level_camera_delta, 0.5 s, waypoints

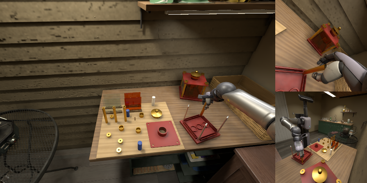R 378 486 500, 2 100 -1, 27 1 96, 26, tips 13 20 105, 20 58 106, 6 59 106, -8 34 54. Base. Camera 594, 0 61 79, 100 0 0

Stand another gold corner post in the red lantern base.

R498430500500500500501t500500500i500501500m500500500r500500500 B500500500
